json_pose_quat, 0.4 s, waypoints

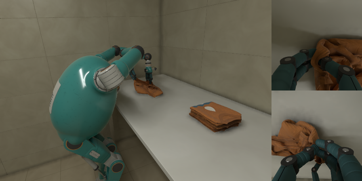R 415 257 112, 34 -6 -94, 1 100 -6, 0, tips 0 -3 146, 12 6 147, -12 5 147. L 571 269 43, 0 -13 -99, -1 -99 13, 0, tips 0 6 146, 12 -6 147, -12 -5 147. Base. Camera -102 -993 490, 36 87 -34, 91 -40 -5
{"right": {"position": [0.415, 0.257, 0.112], "rotation": [0.171, 0.001, 0.985, -0.028], "gripper": 0.000, "thumb": [0.000, -0.003, 0.146], "index": [0.012, 0.006, 0.147], "middle": [-0.012, 0.005, 0.147]}, "left": {"position": [0.571, 0.269, 0.043], "rotation": [0.065, 0.998, -0.003, 0.000], "gripper": 0.000, "thumb": [0.000, 0.006, 0.146], "index": [0.012, -0.006, 0.147], "middle": [-0.012, -0.005, 0.147]}, "base": [0.000, 0.000, 0.000]}

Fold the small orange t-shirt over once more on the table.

{"right": {"position": [0.412, 0.244, 0.134], "thumb": [0.000, 0.023, 0.129], "index": [0.012, -0.015, 0.136], "middle": [-0.012, -0.016, 0.136]}, "left": {"position": [0.568, 0.261, 0.070], "rotation": [0.056, 0.998, -0.004, 0.022], "thumb": [0.000, -0.021, 0.129], "index": [0.012, 0.016, 0.136], "middle": [-0.012, 0.015, 0.135]}}
